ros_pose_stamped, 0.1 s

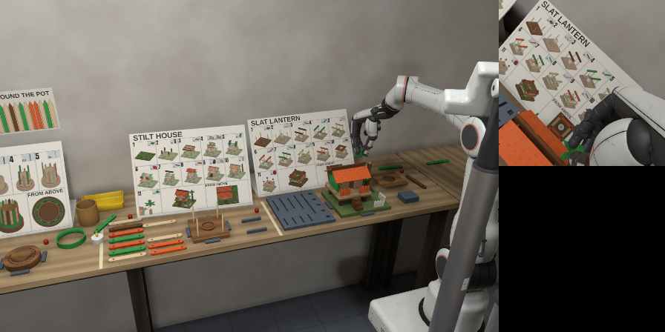R 634 -16 195, -1 0 -100, 97 23 -1, 4, tips 22 54 176, 34 77 178, 9 81 178, -14 61 79, -31 59 72. Base. Camera -609 780 871, 85 -25 -46, -28 -96 -1
pose: {position: {x: 0.6335, y: -0.0164, z: 0.1953}, orientation: {x: -0.621, y: -0.784, z: 0.001, w: 0.002}}
gripper: {position: 0.0037}
thumb: {thumb_x: 0.0215, thumb_y: 0.0539, thumb_z: 0.1764}
index: {index_x: 0.0339, index_y: 0.0771, index_z: 0.1777}
middle: {middle_x: 0.0089, middle_y: 0.0807, middle_z: 0.1784}
ring: {ring_x: -0.0145, ring_y: 0.0606, ring_z: 0.0793}
little: {little_x: -0.0312, little_y: 0.0594, little_z: 0.0721}
base: {forward: 0.0000, left: 0.0000, turn_left: 0.000}

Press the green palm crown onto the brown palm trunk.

pose: {position: {x: 0.6365, y: -0.0506, z: 0.1744}, orientation: {x: -0.597, y: -0.802, z: 0.002, w: -0.002}}
gripper: {position: 0.0000}
thumb: {thumb_x: 0.0223, thumb_y: 0.0685, thumb_z: 0.1714}
index: {index_x: 0.0324, index_y: 0.0712, index_z: 0.1756}
middle: {middle_x: 0.0085, middle_y: 0.0717, middle_z: 0.1745}
ring: {ring_x: -0.0148, ring_y: 0.0611, ring_z: 0.0790}
little: {little_x: -0.0302, little_y: 0.0586, little_z: 0.0724}
